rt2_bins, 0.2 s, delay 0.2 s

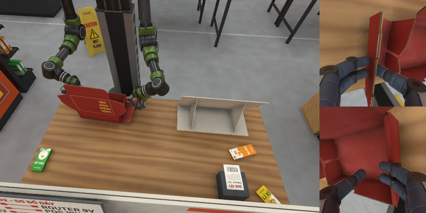R 480 -88 101, 14 47 -87, -14 -86 -49, 22, tips 0 -20 146, 12 19 147, -12 19 147. L 512 213 96, -3 -34 -94, -9 -94 34, 4, tips 0 9 139, 12 -13 142, -12 -13 143. Base. Camera 1161 383 955, -61 -2 -80, -7 100 2

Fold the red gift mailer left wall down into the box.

0 128 128 128 128 128 128 181 128 128 128 128 128 128 128 128 128 128 140 126 122 114 143 191 128 128 128 128 128 128 128 128 128 128 128 128
